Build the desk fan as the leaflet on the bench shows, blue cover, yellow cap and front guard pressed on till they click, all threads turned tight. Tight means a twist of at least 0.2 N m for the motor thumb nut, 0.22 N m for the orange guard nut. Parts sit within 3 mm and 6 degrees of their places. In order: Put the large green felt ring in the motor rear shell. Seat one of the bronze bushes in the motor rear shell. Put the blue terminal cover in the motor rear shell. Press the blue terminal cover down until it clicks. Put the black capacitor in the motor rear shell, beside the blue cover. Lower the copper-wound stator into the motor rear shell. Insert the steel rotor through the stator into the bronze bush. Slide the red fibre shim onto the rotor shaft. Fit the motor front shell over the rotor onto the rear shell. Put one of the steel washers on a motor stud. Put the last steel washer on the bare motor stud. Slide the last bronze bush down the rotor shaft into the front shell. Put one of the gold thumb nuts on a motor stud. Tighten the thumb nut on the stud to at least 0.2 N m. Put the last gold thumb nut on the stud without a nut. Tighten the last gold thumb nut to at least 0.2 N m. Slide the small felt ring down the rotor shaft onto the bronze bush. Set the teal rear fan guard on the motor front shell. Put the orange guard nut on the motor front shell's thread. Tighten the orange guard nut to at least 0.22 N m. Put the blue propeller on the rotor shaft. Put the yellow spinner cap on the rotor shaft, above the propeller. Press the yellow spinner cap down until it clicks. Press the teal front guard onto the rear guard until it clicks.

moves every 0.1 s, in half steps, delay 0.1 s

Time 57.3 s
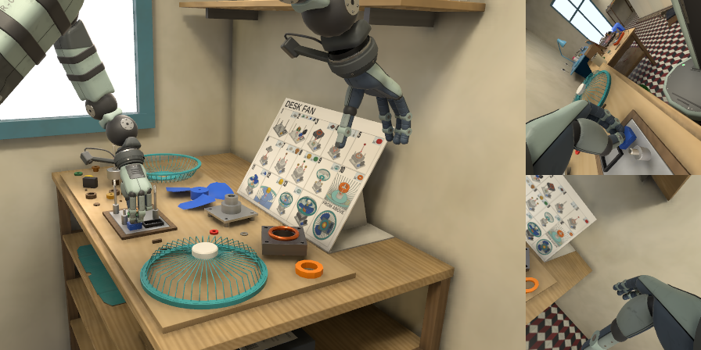C517 R539538424499600500586501551081t513490603i518589604m503590605r489590602e452477397 L434604503501600500447501585000t513464603i519456604m506454604r491466556e396496510

L496526501t499500500i500499500m500501500r500500499
Lt500496499i500501500m500503499r500500497
Li500501500m500503499
L496524501t500495499
L496514501t500499499i500498500m500499500
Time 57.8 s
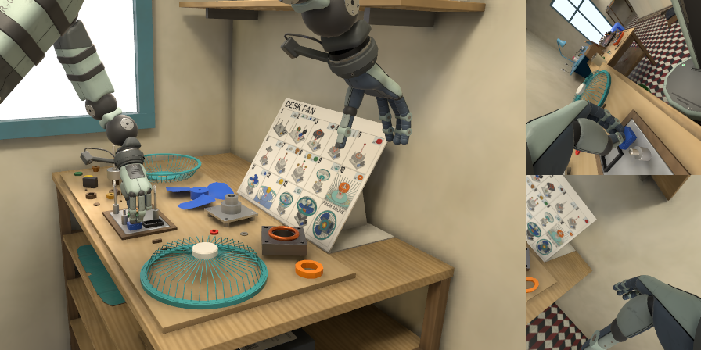C517 R539538424499600500586501551081t513490603i518589604m503590605r489590602e452477397 L434604503501600500447500585000t513464603i519456604m505456604r491466553e396496510

L496504501t500507501i500493501m500493501r500500502
L496492501t500512501i501490501m500489501
L498480498t500514502i501489501m500490501r500500502
L497480496
Lt500503500
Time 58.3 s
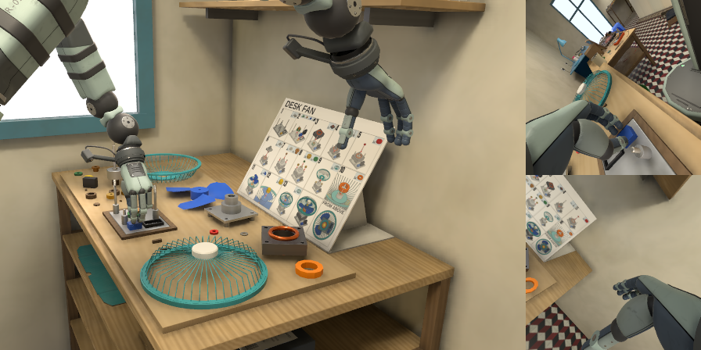C517 R539539424499600500586501551081t513490603i518589604m503590605r489590602e452477397 L434603503500600500447500585015t513474604i520447605m505446605r491466555e395494510

Li500500501
hold
Li500501500
hold
L498488498500496500500
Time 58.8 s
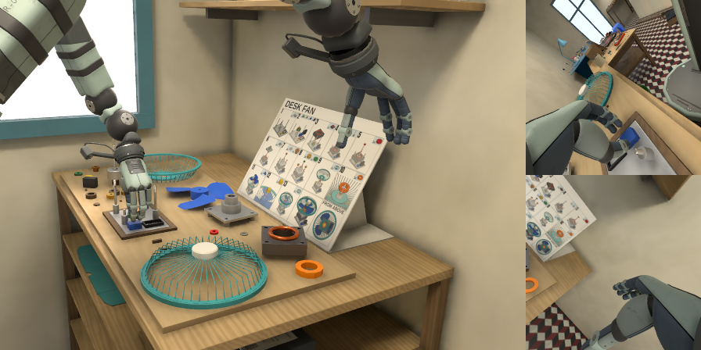C517 R539538424499600500586501551081t513490603i518589604m503590605r489590602e452477397 L434602503501600500447500585020t513477604i520445606m505444605r491466555e395494509

L498468498500490500500
L498452498500482500500t499504500i500495500m500496500
L499444496500472500500t499505500m500495500
L498440498500464500500
L495440503500460500500i500498500
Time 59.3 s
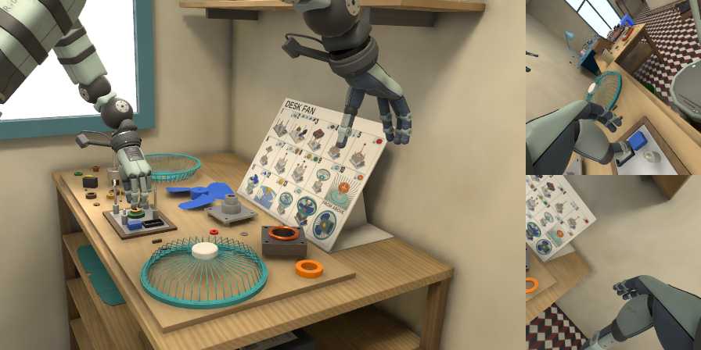C517 R539538424499600500586501551081t513490603i518589604m503590605r489590602e452477397 L433593503501600500436500577026t512480604i520441605m505441605r491466555e389486507

L490446512500460500500
L484452522500462500500
L478464531500462500500
L473476540500462500500
L468490545500460500500e460494506
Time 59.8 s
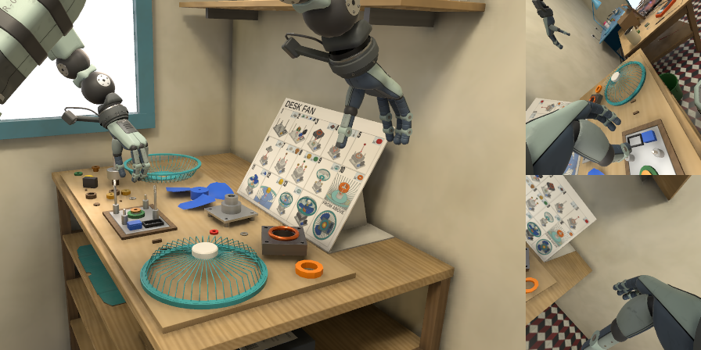C517 R539538424499600500586501551081t513490603i518589604m503590605r489590602e452477397 L430580508501600500413500550029t512482604i520439605m505439605r491466555e376476501

L467502547500462500500e465500511
L467508547500462502500e474504511
L468510545500462502500e479506508
L468512545500460500500e482506510
L468510545500462500500
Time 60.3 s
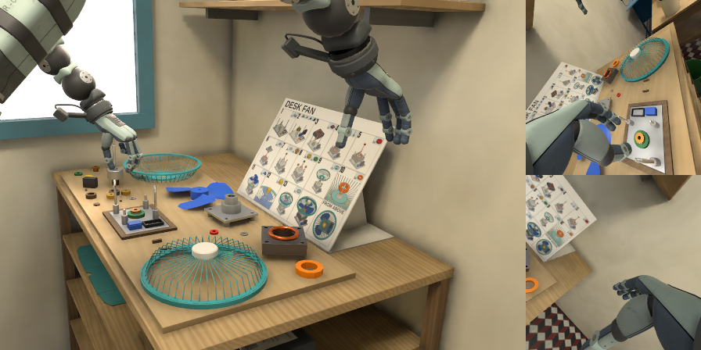C517 R539538424499600500586501551081t513490603i518589604m503590605r489590602e452477397 L422580520500600500401500516030t512482604i520439605m505439605r491466555e367475503

L466510546500462500500
L466510546502462500500
L466510546502460500500e501504506
L468510545500460500500e519504502
L468510545500462502500
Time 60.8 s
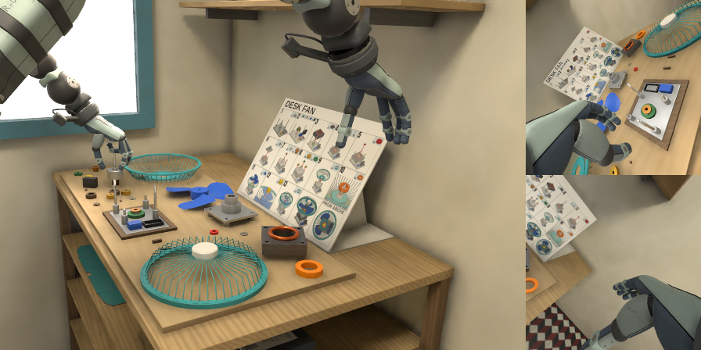C517 R539538424499600500586501551081t513490603i518589604m503590605r489590602e452477397 L413583533500600500402500480030t512482604i520439605m505439605r491466555e363476505

L468510545500462502500
L468510545502462500500
L466512546502462500500
L466510546500460500500
L468510545500460500500
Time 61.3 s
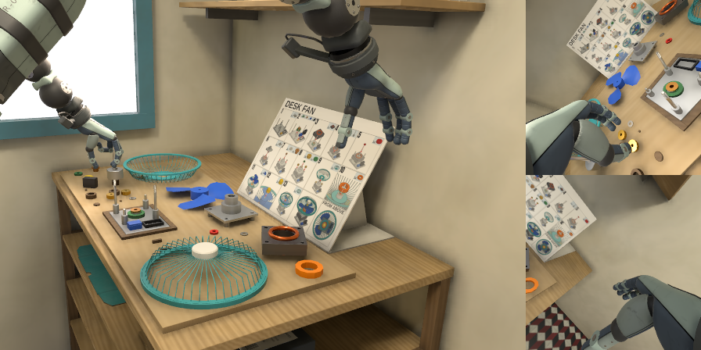C517 R539538424499600500586501551081t513490603i518589604m503590605r489590602e452477397 L405586546500600500415500447030t512482604i520439605m505439605r491466555e365478506

L468510545500462502500
L468510545500462502500
L468510545502462500500
L468508545502462500500
L466510546500460500500
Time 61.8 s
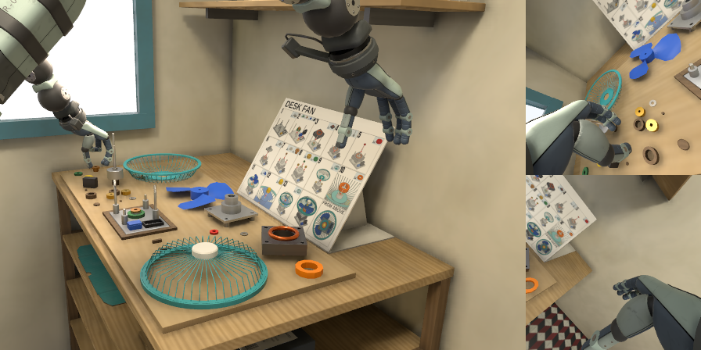C517 R539538424499600500586501551081t513490603i518589604m503590605r489590602e452477397 L397590559500600499439500421030t512482604i520439605m505439605r491466555e366481509

L468510543500460500500
L468512543500462502500
L470512545502462502500
L473520536502464500500
L480532524500472500500
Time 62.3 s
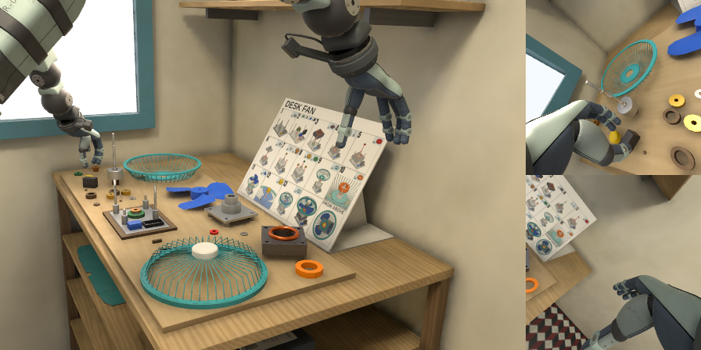C517 R539538424499600500586501551081t513490603i518589604m503590605r489590602e452477397 L388593571500600499471499404030t512482604i520439605m505439605r491466555e369485513

L490530512500482500500
L496514503
hold
hold
hold
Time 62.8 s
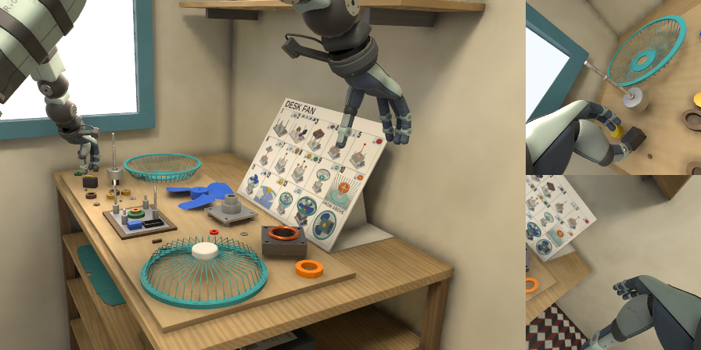C517 R539538424499600500586501551081t513490603i518589604m503590605r489590602e452477397 L386599575500600499486499401030t512482604i520439605m505439605r491466555e372490516

hold
L500510498
L500522498500498500500
L500528498
L500524498
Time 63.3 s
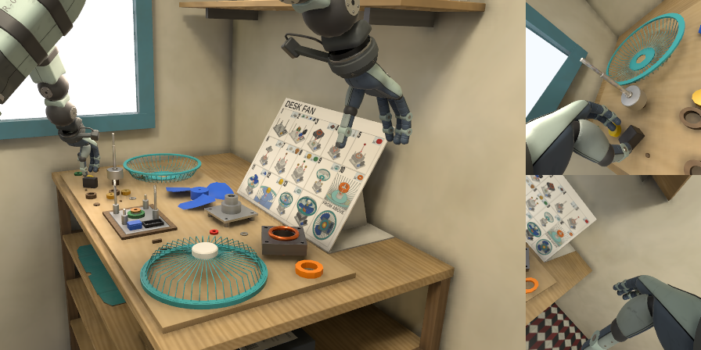C517 R539538424499600500586501551081t513490603i518589604m503590605r489590602e452477397 L386601575500600499486499401030t512482604i520439605m505439605r491466555e372492517

L500518498
L499512496
L499506496
hold
hold
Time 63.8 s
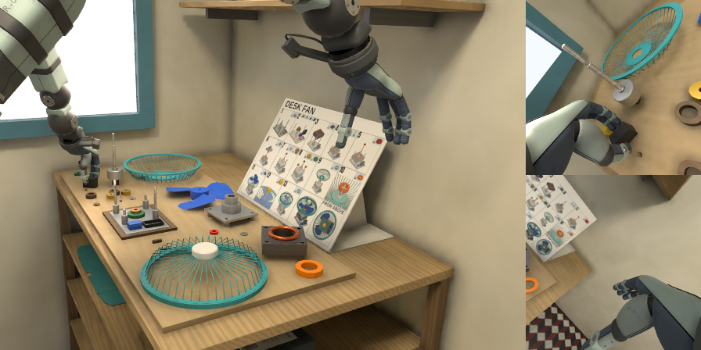C517 R539538424499600500586501551081t513490603i518589604m503590605r489590602e452477397 L386606575500600499486499401030t512482604i520439605m505439605r491466555e373495519

Lt500499500i500502500m500501500
Lt500496500i500505500m500505500
hold
Lt500496500i500505500m500505500
Lt500497500i500505500m500505500
Lt500497500i500505500m500505500
Lt500497500i500505500m500505500
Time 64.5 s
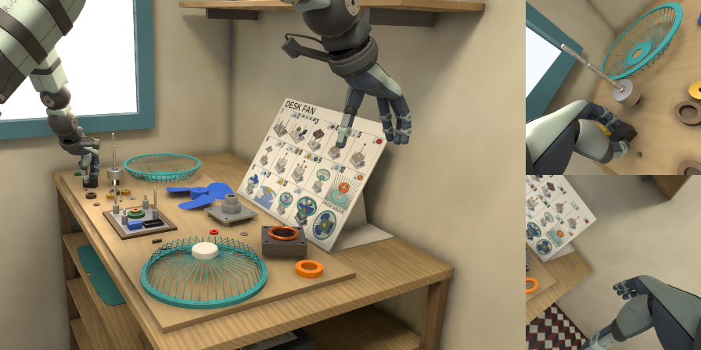C517 R539538424499600500586501551081t513490603i518589604m503590605r489590602e452477397 L386606575500600499486499401018t512477604i520446605m505446605r491466555e373495519

Lt500501500i500506500m500505500
Lt501497499i499502499m500501499
Lt501491497i499503498m500502498r500500498
Lt502485496i499503498m500503498
L500488498t501487497i499505498r500500498
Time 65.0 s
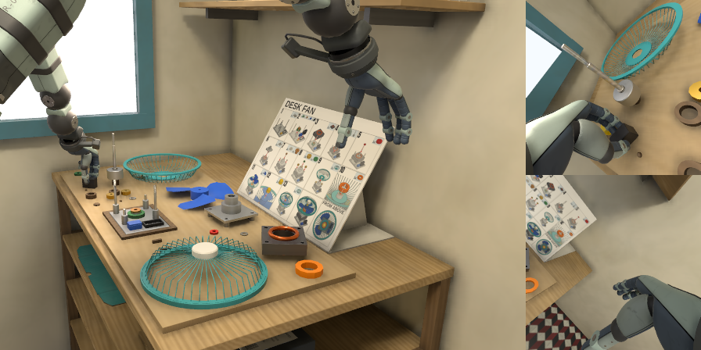C517 R539538424499600500586501551081t513490603i518589604m503590605r489590602e452477397 L386606575500600499486499401015t513477604i520449605m505449605r491466555e373495519

L500476498i499506498m499505498r500500498
L500462498i499507498m499506497r500500498
L499458496r500500498
L499472496m500506498r500500498
L498490498
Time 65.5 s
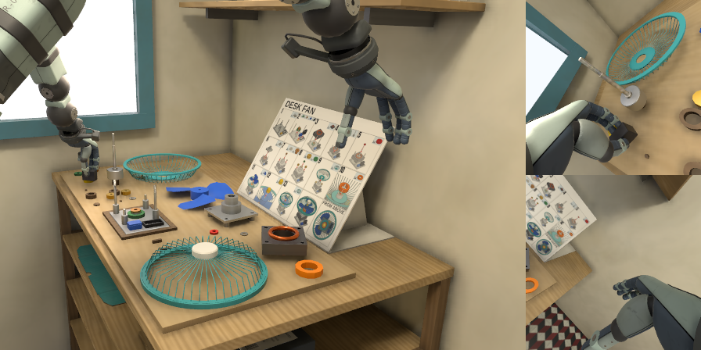C517 R539538424499600500586501551081t513490603i518589604m503590605r489590602e452477397 L386600575500600500486500401013t513475604i520449605m505449605r491466551e372491516

Lm500505498r500500498
L500498498
L501494496500502500500r500499498
L503476493500512502500
L504456491498526502500
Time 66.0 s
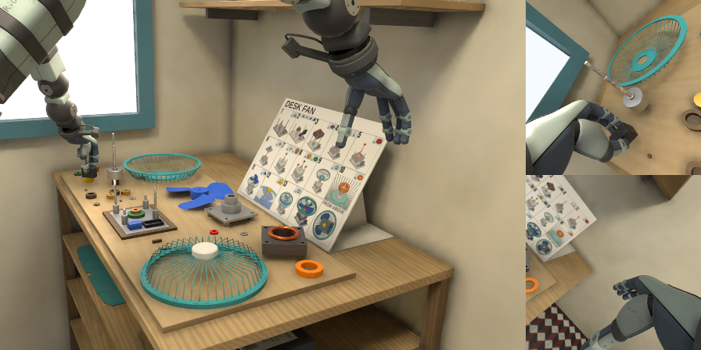C517 R539538425499600500586501551081t513490603i518589604m503590605r489590602e452477397 L386598575500600499486499401013t513475604i520449605m505449605r491466549e372490516

L511448484498534502500
L519450474496536503500i499506498r500499499
L527458464496538503500
L534468458496540503500
L538478456496540503500
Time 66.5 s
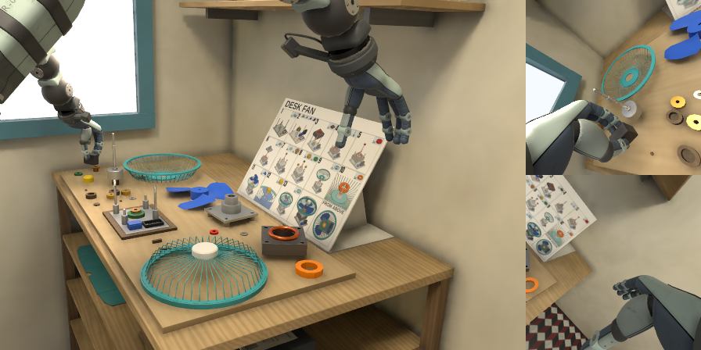C517 R539538424499600500586501551081t513490603i518589604m503590605r489590602e452477397 L390587570497600498458497409013t513475604i520449605m505449605r491464547e368481509

L540486453496538503500
L539490451498538502500
L539490451496538503500
L539490451496538503500
L539492451496538503500
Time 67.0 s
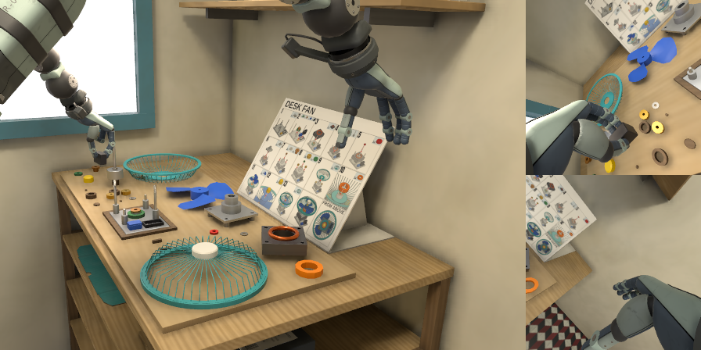C517 R539538424499600500586501551081t513490603i518589604m503590605r489590602e452477397 L400584558493600497429493430013t513475604i520449605m505449605r491464547e370477505

L539492449496538503500
L539492451496538503500
L539490451496538503500e509496494
L539490451496538503500
L539490451498538502500
